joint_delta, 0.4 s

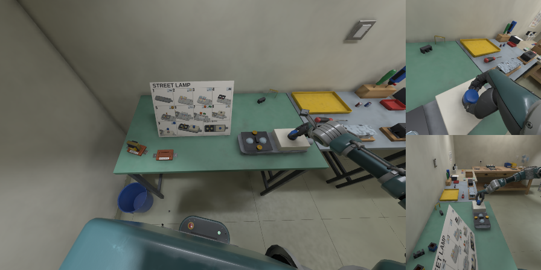R joints 54 66 -72 92 38 -47 90, 609 -367 954, 23 24 -94, 77 -64 2, 29, tips 16 21 124, 23 65 125, 6 66 124, -10 43 56, -22 41 51. Torso joints 801. Base. Camera 119 12 1512, 56 12 -82, 20 -98 0

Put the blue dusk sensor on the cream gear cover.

R498502501509494490504504t501499500i500502500m500502500r500500500l500500500 B500500500
